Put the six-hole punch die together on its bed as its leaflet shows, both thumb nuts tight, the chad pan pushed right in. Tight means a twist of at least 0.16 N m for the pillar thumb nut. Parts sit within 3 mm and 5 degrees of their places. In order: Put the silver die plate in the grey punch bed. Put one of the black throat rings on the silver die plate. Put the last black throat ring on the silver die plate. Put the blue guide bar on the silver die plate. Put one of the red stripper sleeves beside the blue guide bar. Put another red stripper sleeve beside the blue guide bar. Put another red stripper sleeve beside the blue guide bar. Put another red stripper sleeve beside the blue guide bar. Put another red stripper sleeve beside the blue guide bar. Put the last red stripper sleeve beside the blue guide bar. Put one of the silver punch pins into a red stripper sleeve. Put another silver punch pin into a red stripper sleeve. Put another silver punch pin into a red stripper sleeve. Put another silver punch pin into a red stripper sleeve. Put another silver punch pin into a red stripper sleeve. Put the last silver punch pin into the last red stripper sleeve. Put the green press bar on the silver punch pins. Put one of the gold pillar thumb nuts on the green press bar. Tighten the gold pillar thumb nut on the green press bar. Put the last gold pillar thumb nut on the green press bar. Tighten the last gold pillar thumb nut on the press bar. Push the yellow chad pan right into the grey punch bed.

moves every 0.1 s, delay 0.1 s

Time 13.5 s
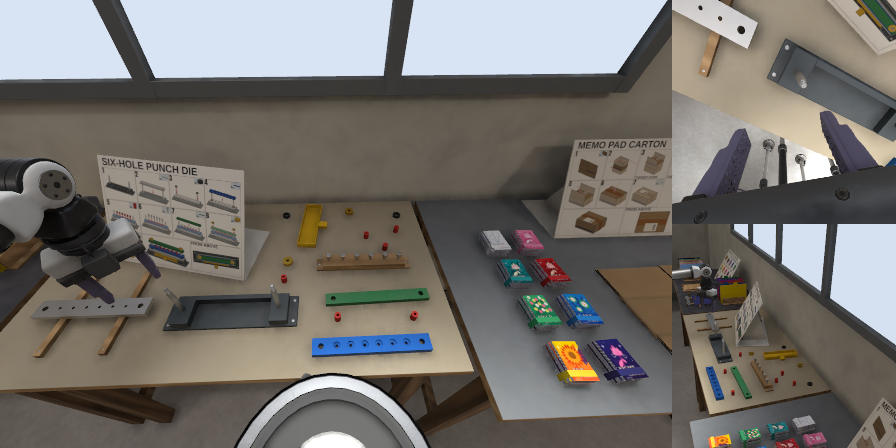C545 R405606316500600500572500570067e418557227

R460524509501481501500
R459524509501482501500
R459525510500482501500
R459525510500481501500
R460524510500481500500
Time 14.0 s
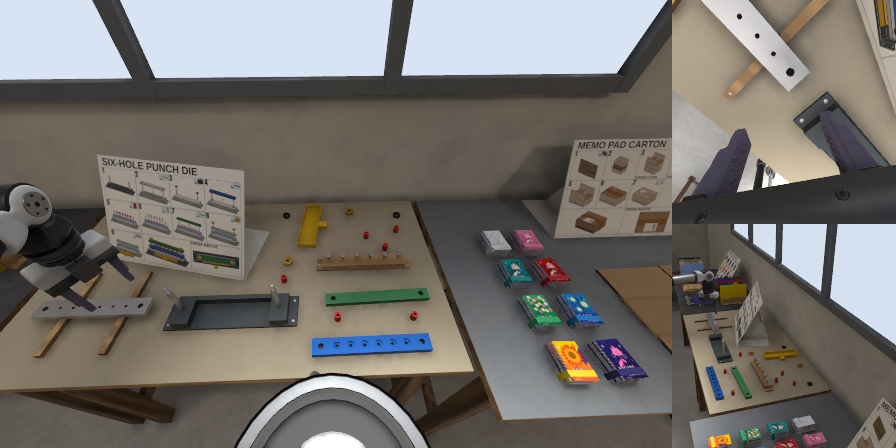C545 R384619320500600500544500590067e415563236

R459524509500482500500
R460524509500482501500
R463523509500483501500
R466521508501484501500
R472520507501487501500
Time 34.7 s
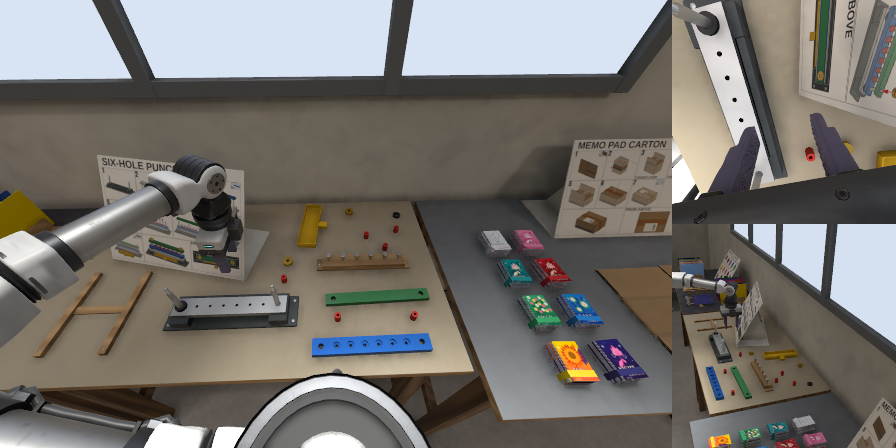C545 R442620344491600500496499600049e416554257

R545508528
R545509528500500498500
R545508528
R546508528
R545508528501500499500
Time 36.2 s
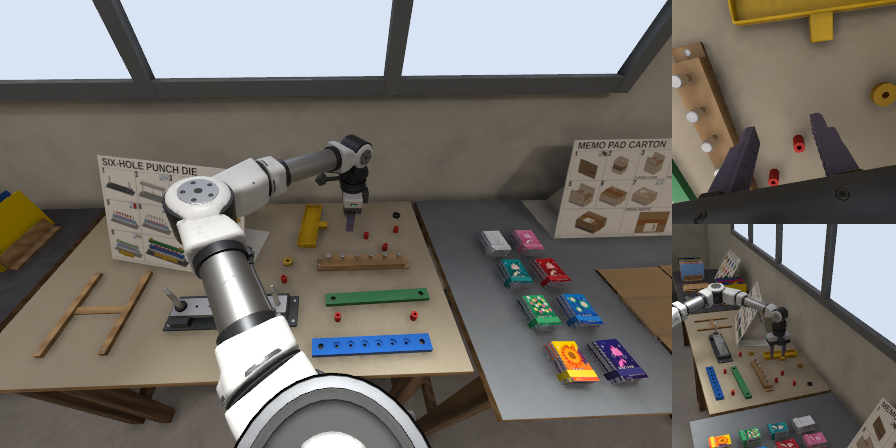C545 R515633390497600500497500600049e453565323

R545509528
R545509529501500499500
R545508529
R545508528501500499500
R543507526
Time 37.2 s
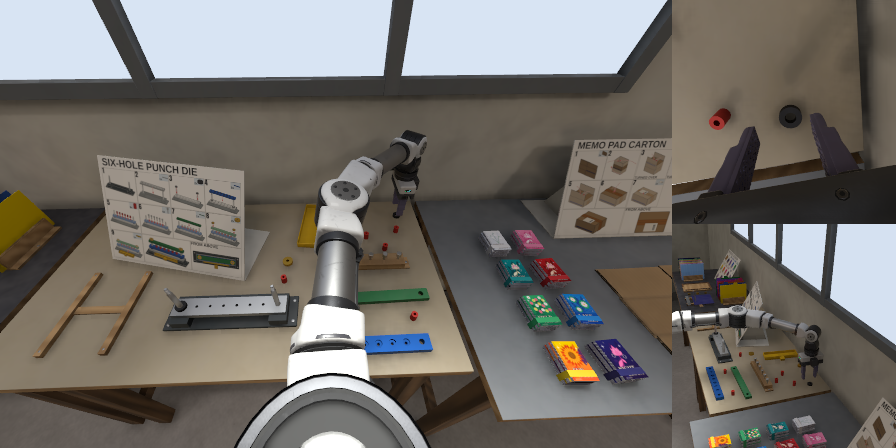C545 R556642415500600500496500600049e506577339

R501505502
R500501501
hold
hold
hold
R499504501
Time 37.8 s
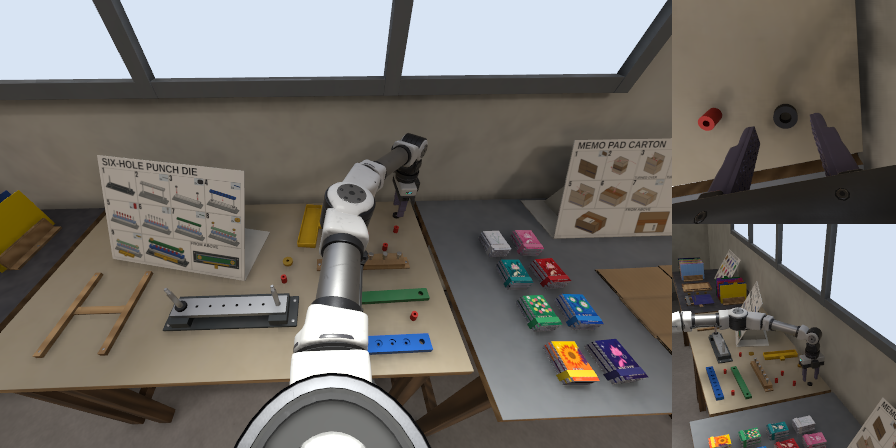C545 R557644416500600501496499600049e509579339

R499509501
R499514501
R500515501
R500512501
R500508501
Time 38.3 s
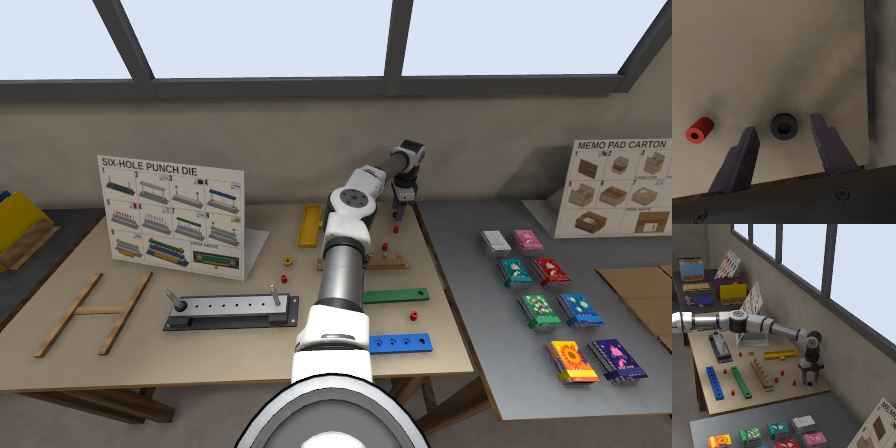C545 R556650416500600501496499600049e510581339

hold
hold
R500500500500501500460
R500500500500500500460
R500500500500500500460
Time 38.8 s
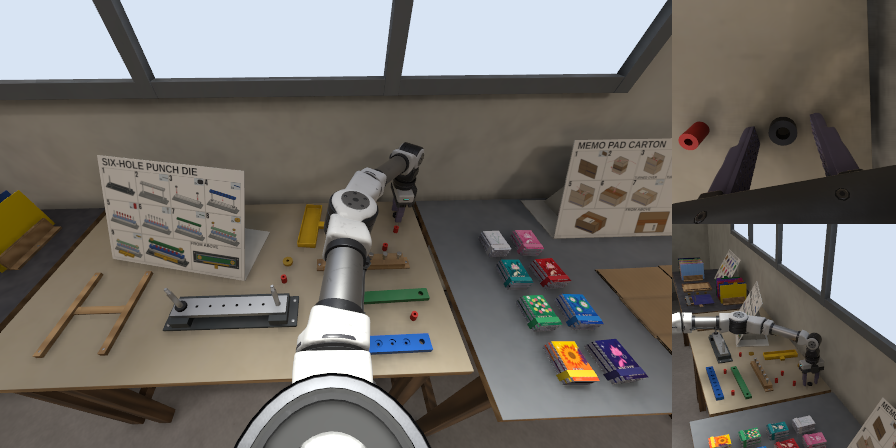C545 R556651416500600501497499600049e510583339

hold
R500500500500500500460
hold
hold
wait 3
R500493500
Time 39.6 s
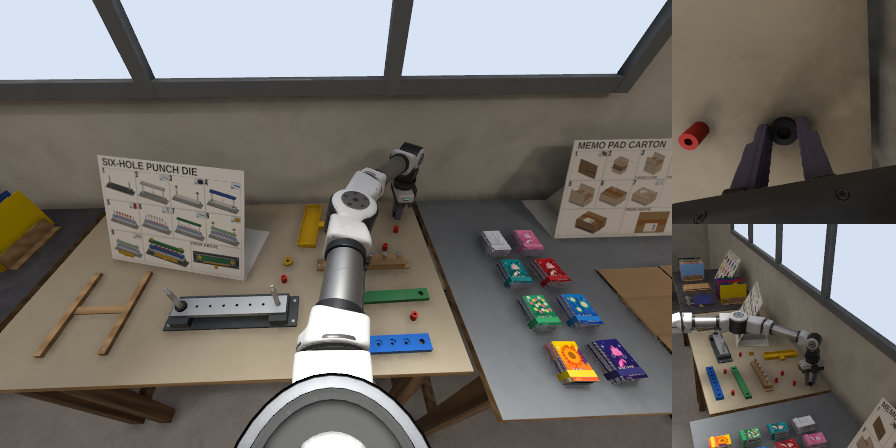C545 R556651416500600501497499600024e510583339

R498485498
R491479491
R482476483
R473479473
R466483466
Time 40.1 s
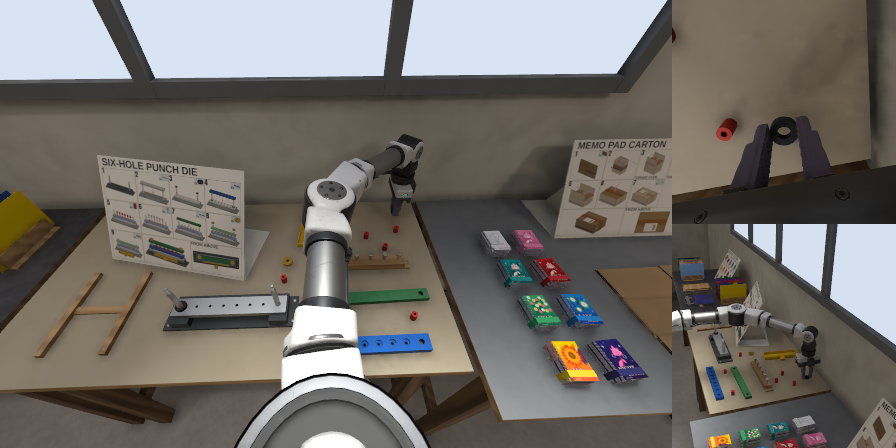C545 R551642411500600501497499600024e500577339

R462487462
R462487461
R462486461
R462486461
R462487461
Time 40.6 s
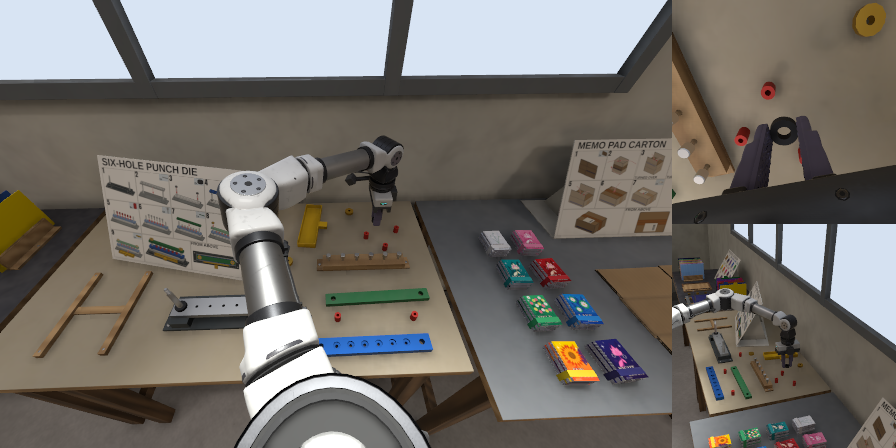C545 R532635392500600502497498600024e468568331

R462487462
R462486462
R462486462
R462487462
R462486462
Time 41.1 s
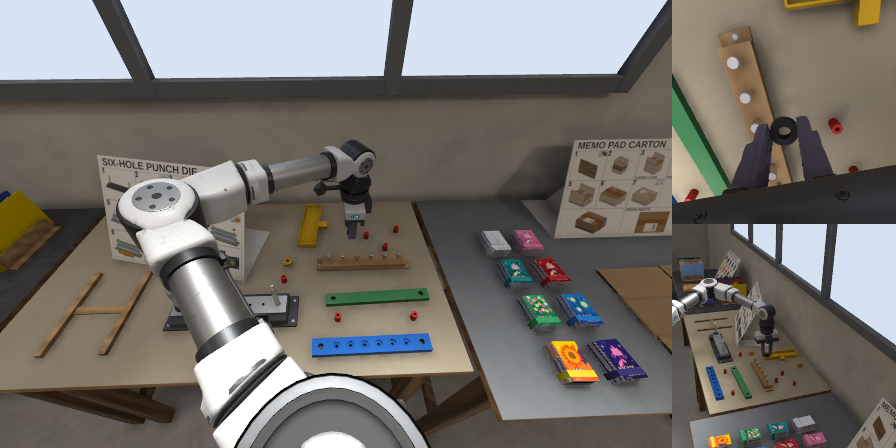C545 R512628372500600502497498600024e445561315

R462486461
R462487462
R463487462
R463487462
R462486462
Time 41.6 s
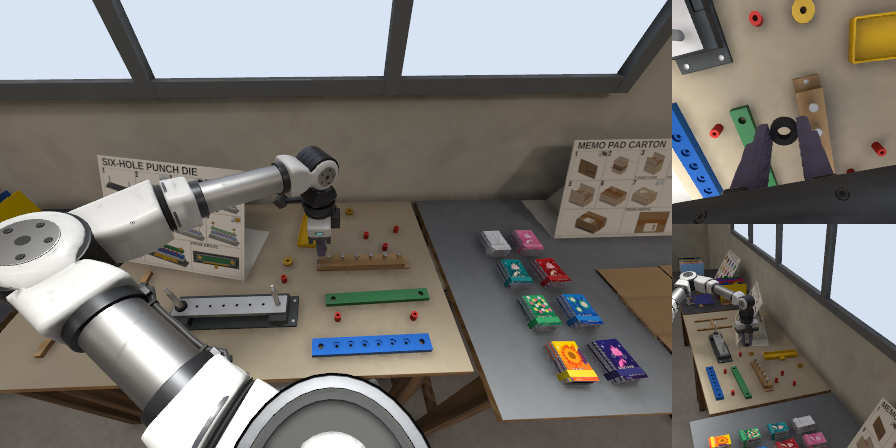C545 R492621351500600501497499600024e427555292

R462486462
R463487464
R466489466e487503448
R471494470
R476499476
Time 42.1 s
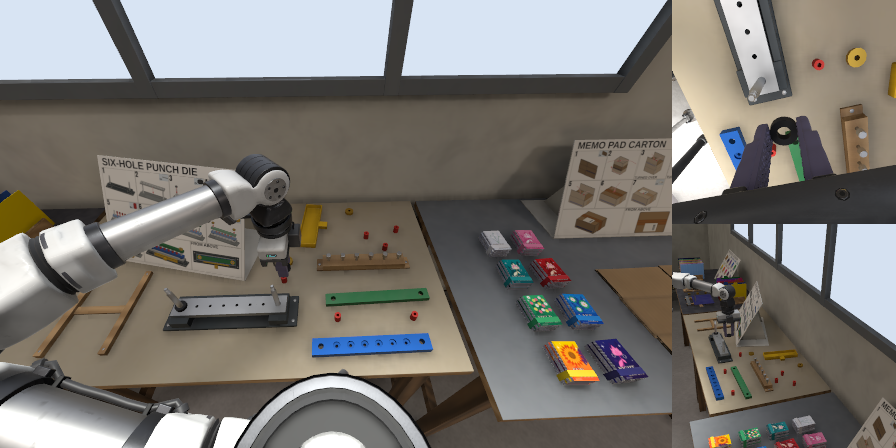C545 R473614332499600501497499600024e417554264

R485506485
R493511494
R498511499
R500507500
hold
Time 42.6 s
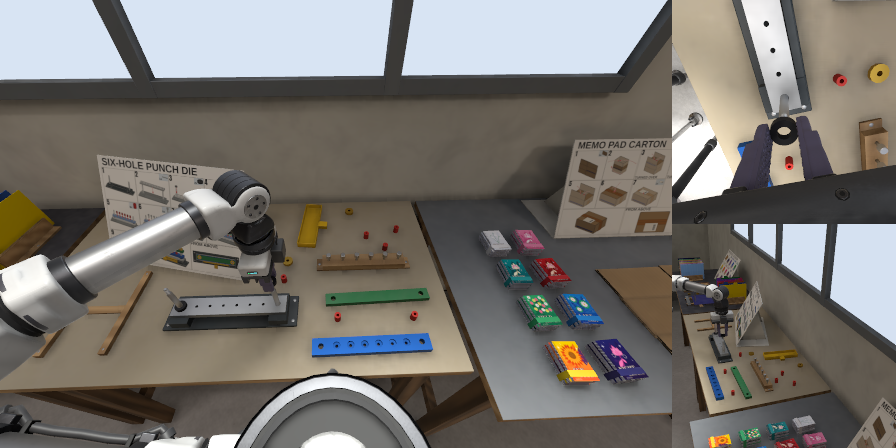C545 R468618327499600500497500600024e415557253

R500501500
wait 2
R500504500
R500508500
R500511500
R500513500
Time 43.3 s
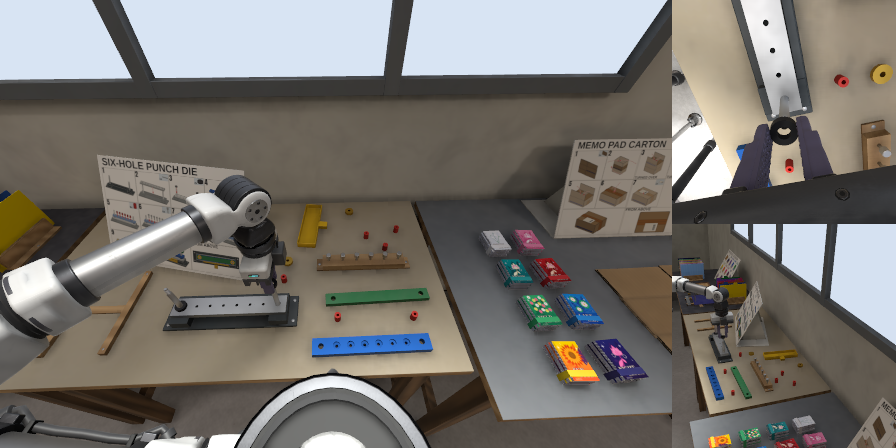C545 R468620327499600500497500600024e415558253

R500514501
R500516500
R500520500501500500500
R500525500
R500526500
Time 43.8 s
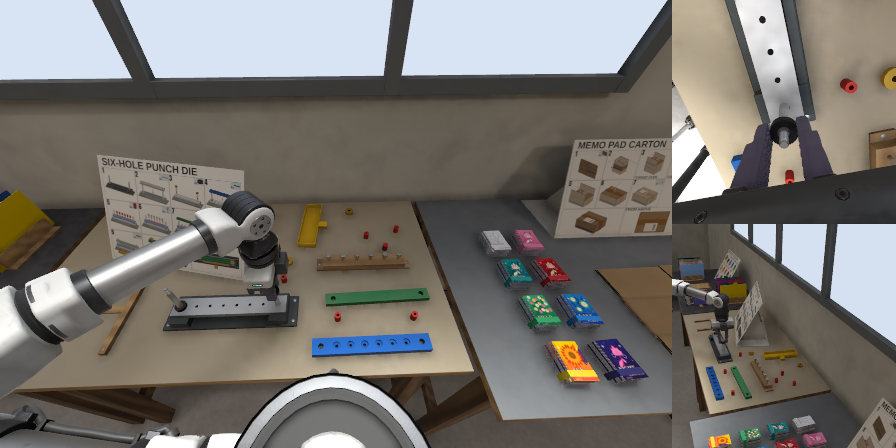C545 R467629327499600501497499600024e414562254

R501524500
R501518500
R500512500
R500508500
R500506500
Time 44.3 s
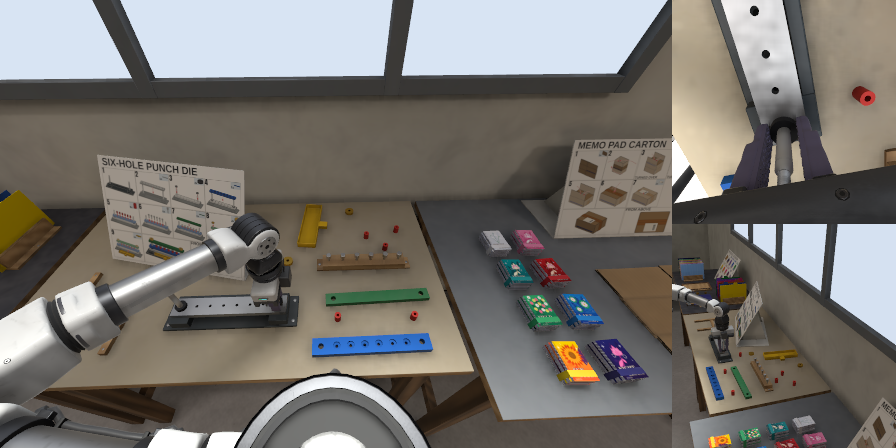C545 R467640327499600501497499600024e414567255

R500504500
hold
hold
R500501500500500500515
hold
hold
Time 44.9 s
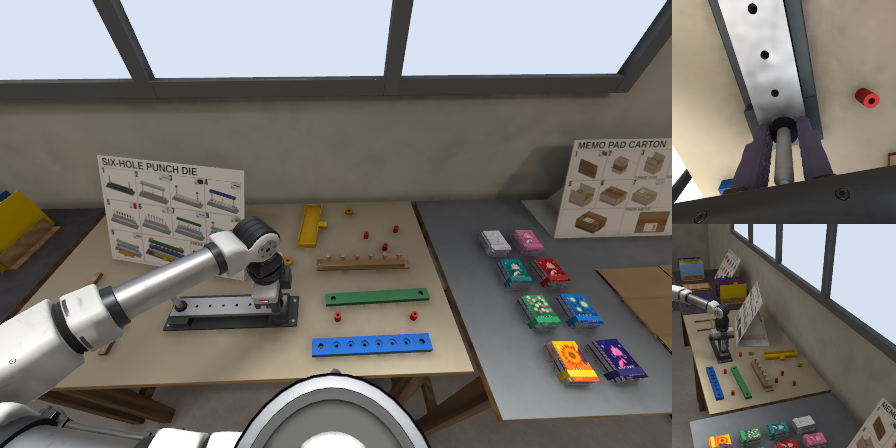C545 R467641327499600501497499600024e414568256

hold
hold
hold
R500496500
R500491500
R499482500
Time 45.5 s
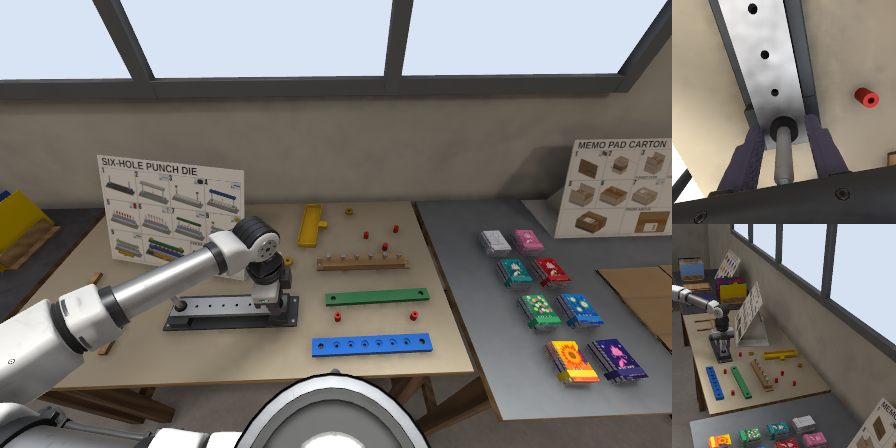C545 R467640327499600501497499600039e414568256

R499471500
R499464500
R500462500
R500466500
R500472500
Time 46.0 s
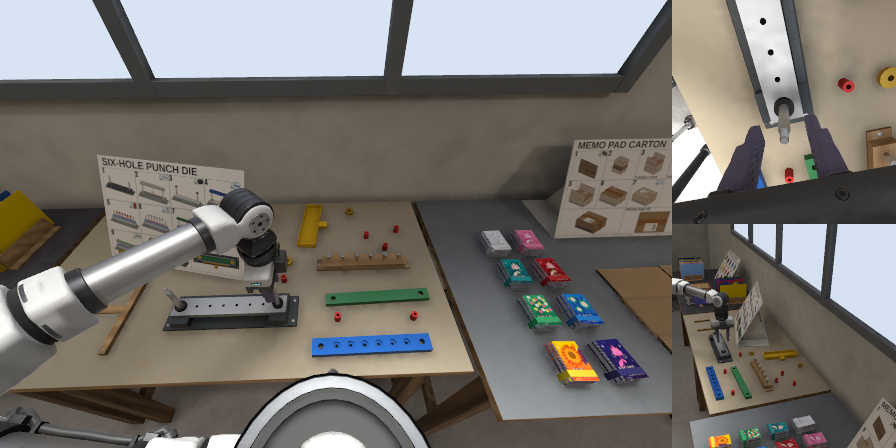C545 R467624327499600501497499600039e415560253

R499479500
R500487500
R500493500
hold
hold
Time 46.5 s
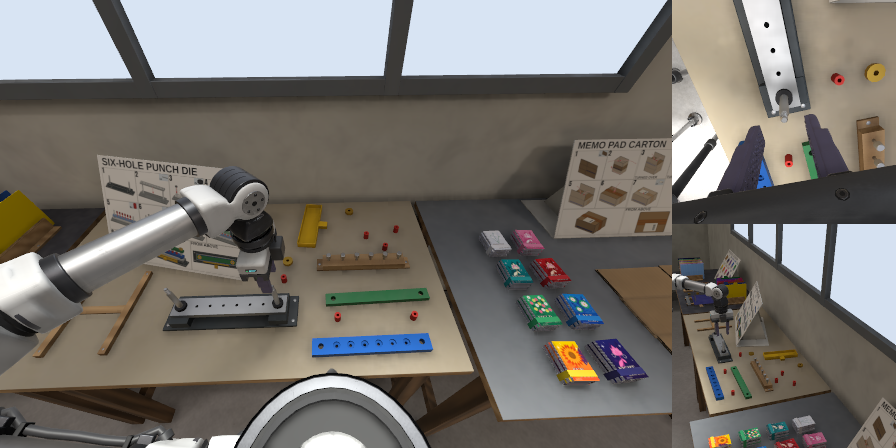C545 R467615327499600501497499600039e416555252

hold
B500503500
B499509500
B499519500
B499527500
B499533500
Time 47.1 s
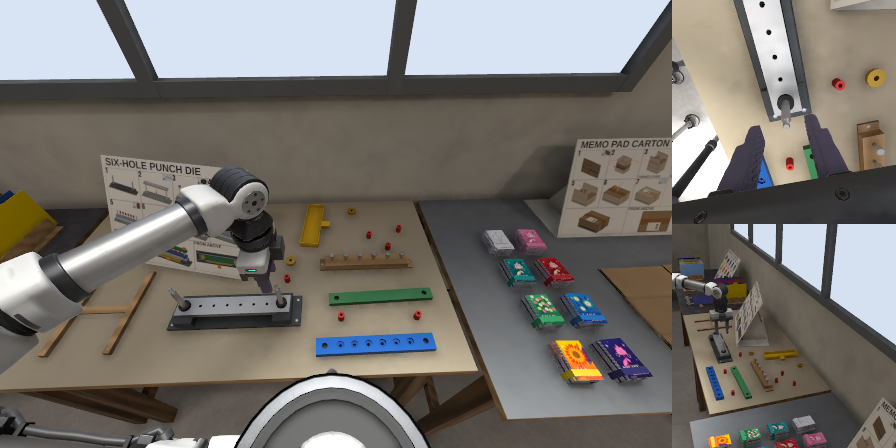C545 R461619326499600501497499600039e409559252

B498535500
B498533500
B498528500
B499520500
B500511500
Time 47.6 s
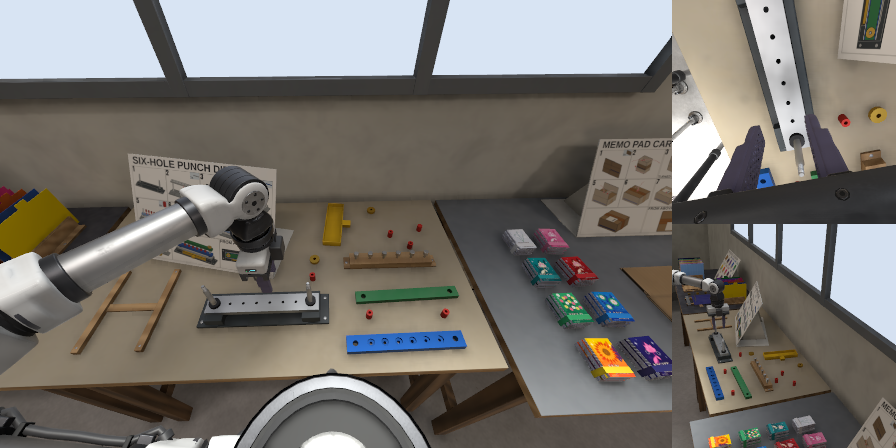C545 R463617327499600501497499600039e412557253

hold
hold
hold
hold
hold
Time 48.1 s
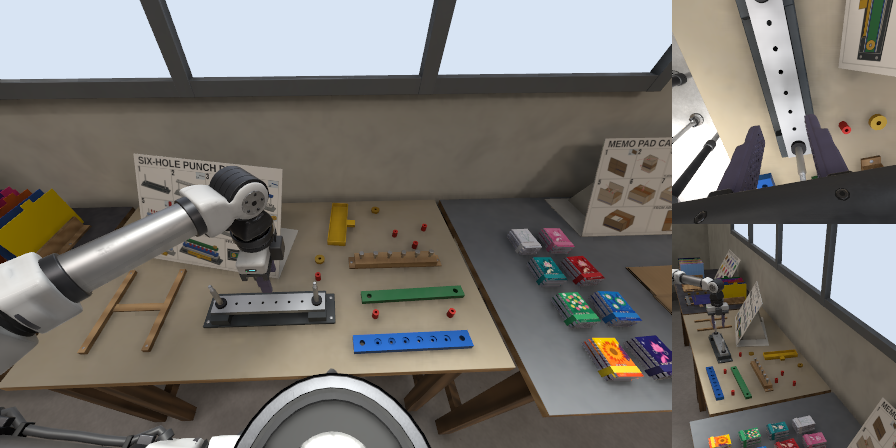C545 R463619328499600501499499600039e410559255

R507499500500500500520
R516498500
R530497499
R541498498
R549501496
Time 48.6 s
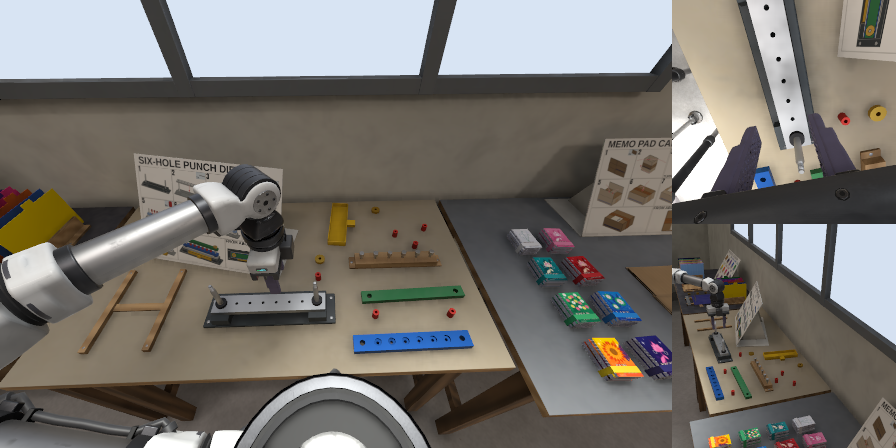C545 R470619328499600501498499600054e411557260

R553503495
R553508493
R552513491
R550517489
R548520488500499499500e523508551
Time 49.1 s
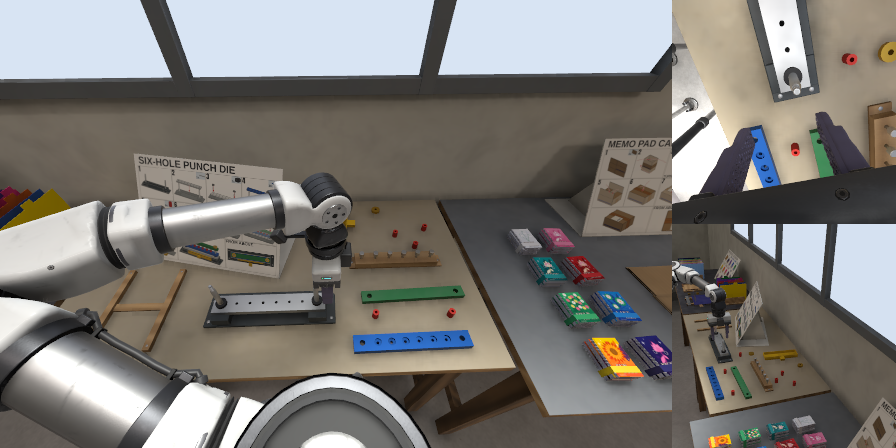C545 R498622325499600501499499600059e419552282

R548523487e524520554
R547523486e531517554
R547523484
R546522483
R543521482
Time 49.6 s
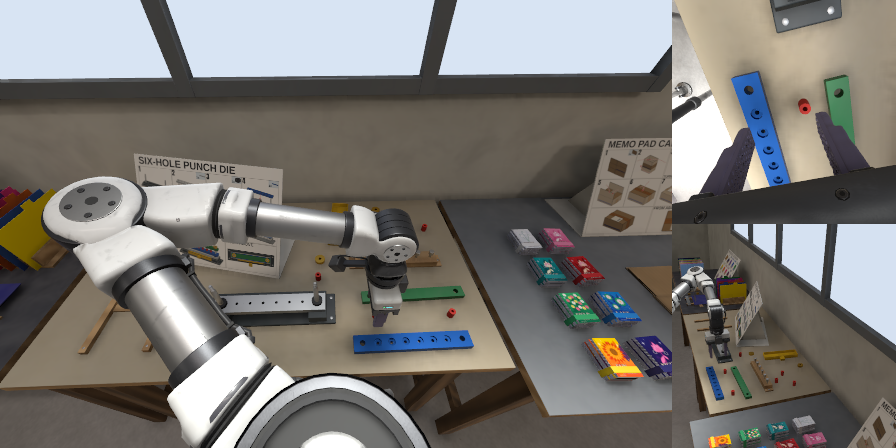C545 R523634317500600501498499600059e435557310

R539519483
R531517486
R522515489
R512512494
R505509497
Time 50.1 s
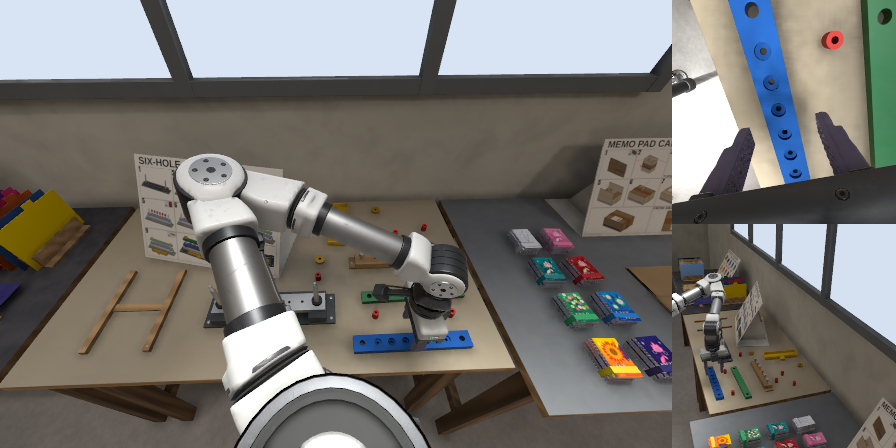C545 R541644309500600501497499600059e457561328

R502505500
R501502500499500500500
hold
hold
R500506500
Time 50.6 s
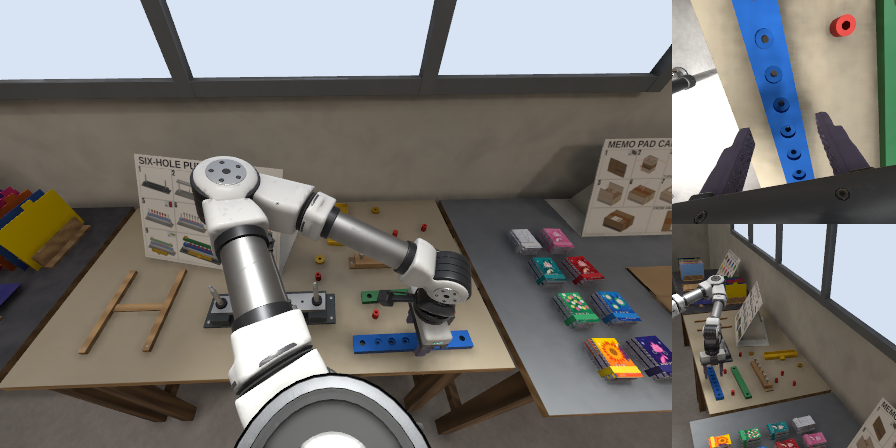C545 R543646308500600500497500600059e459563329

R500512501
R500517501
R500518500
R500514500
R500509500
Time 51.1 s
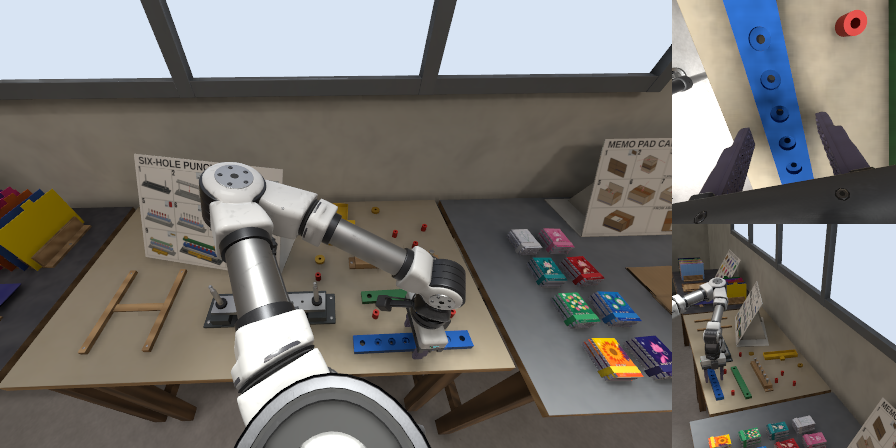C545 R543653309500600500497500600059e460567331

R500505500
hold
hold
R500500500500500500460
R500500500500500500460
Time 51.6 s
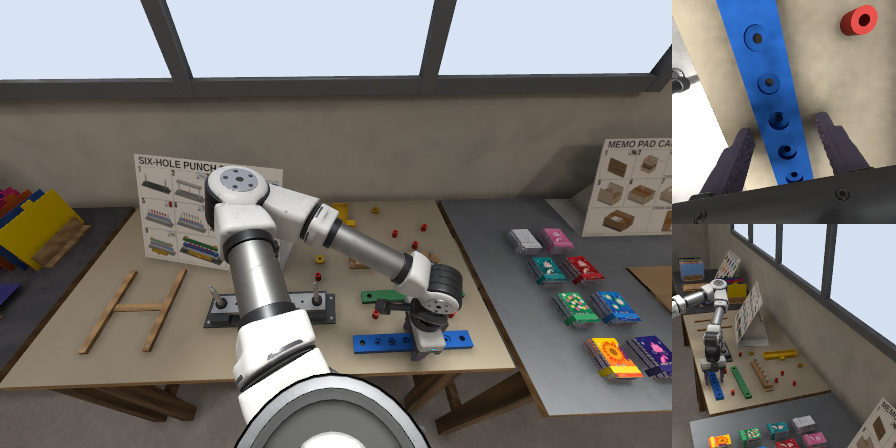C545 R543656309500600501497499600059e461568331

R500500500500500500460
R500500500500500500460
R500500500500500500463
R500500500
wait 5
R500493500
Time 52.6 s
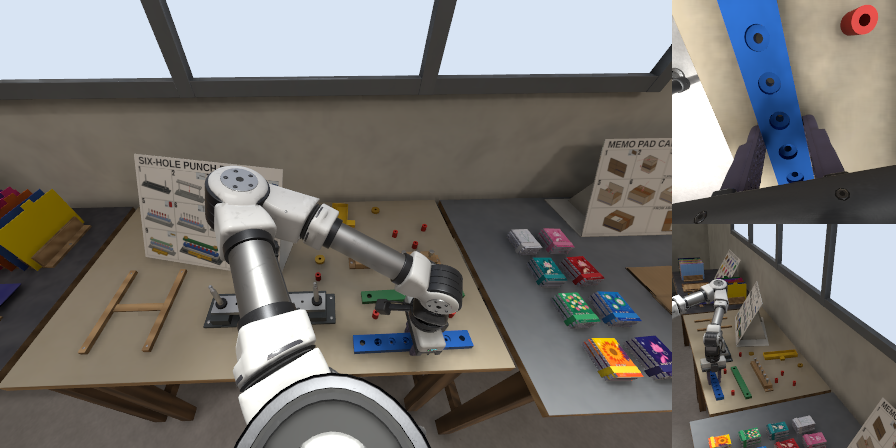C545 R543656309500600501497499600036e461568331

R499486501
R494476503
R486467506
R476463511
R469464514
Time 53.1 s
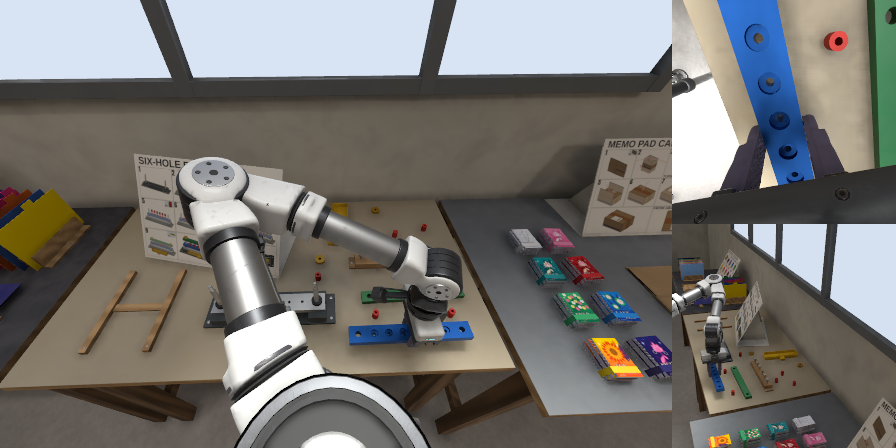C545 R539644311500600501498499600036e455562327

R465465515
R465464514e460489460
R464464513
R464465513
R460473514
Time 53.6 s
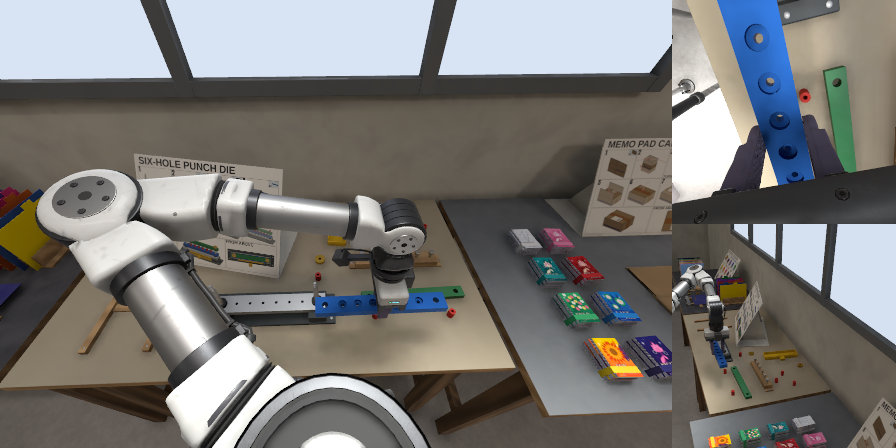C545 R521625318500600500498500600036e433554307

R456482514
R452490513
R450494512
R449497511
R449497509501501501500
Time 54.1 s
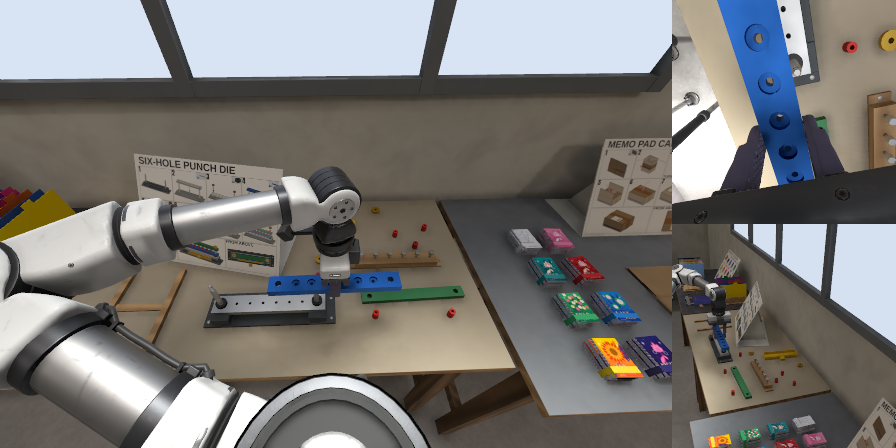C545 R496618325500600500498500600036e418557284

R449497508
R449496507500500500500
R451496505
R454497503
R462501502
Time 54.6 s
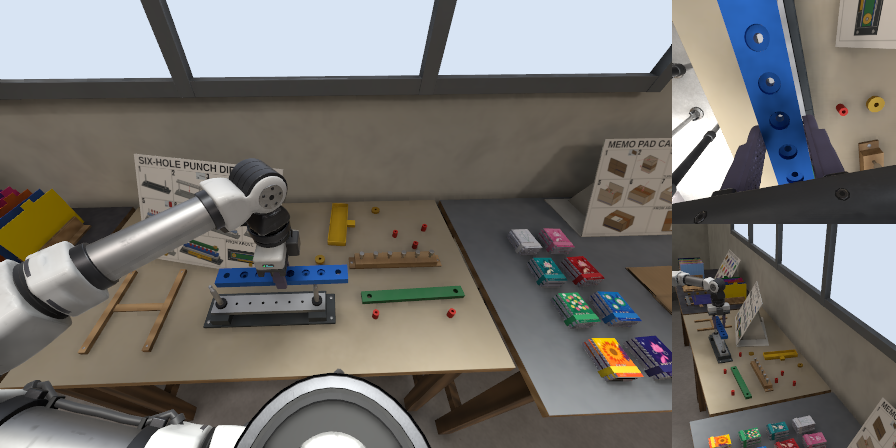C545 R469617329500600500499500600036e410563262

R471506501
R483510501
R493511501
R499509501
R501505500
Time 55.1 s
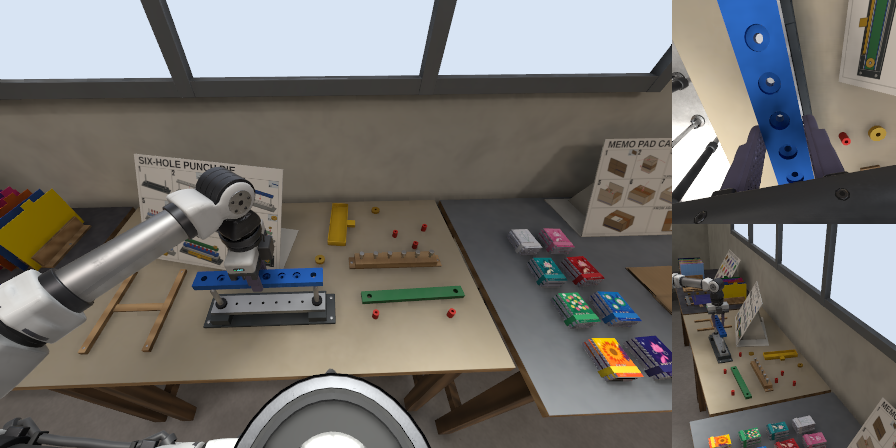C545 R458621329500600500498500600036e408568254

R501502500
hold
hold
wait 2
R500503499
R500507499
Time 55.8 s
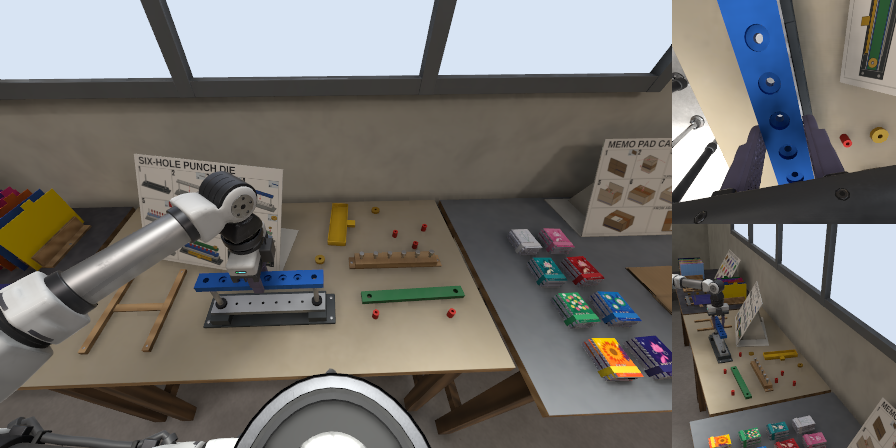C545 R458623329500600500498500600036e408568254

R500511499
R500514500
R501517500
R501519500
R500522499
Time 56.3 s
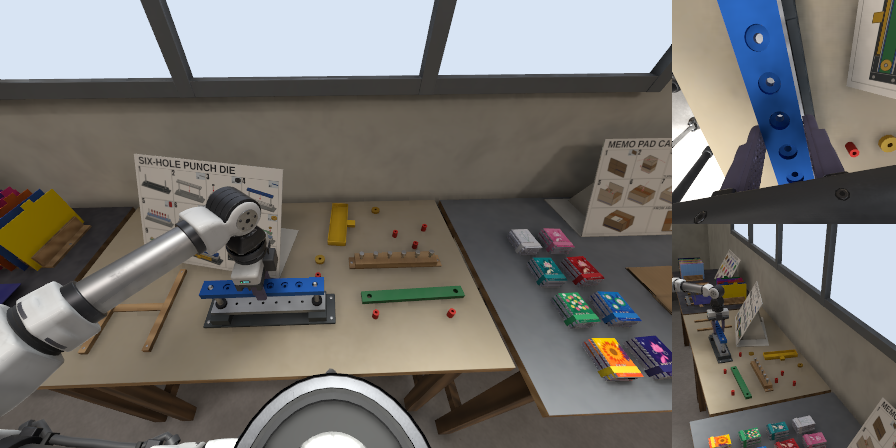C545 R458631329500600500498500600036e408572254

R500524500
R500521500
R500515500
R500509499
R500505500
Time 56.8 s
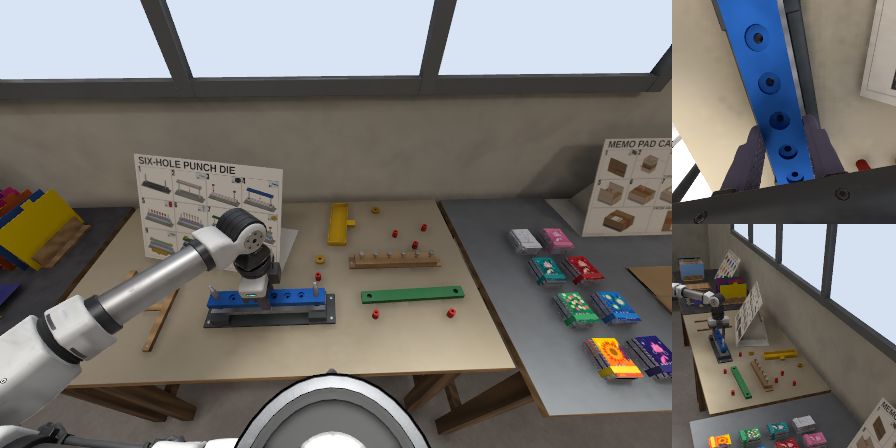C545 R458642329500600500498500600036e407577255

R500502500
hold
hold
R500500500500500500514
hold
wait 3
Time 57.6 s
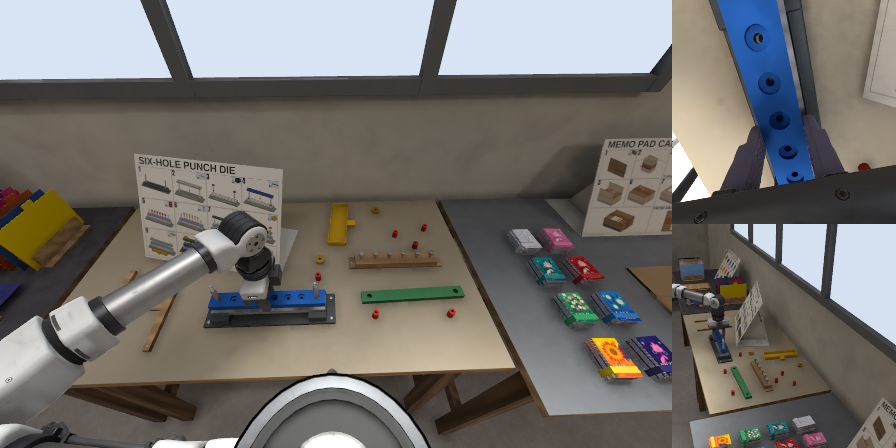C545 R458643329499600500498500600036e407578255

hold
R500499500
R500494500
R500487500
R504480503
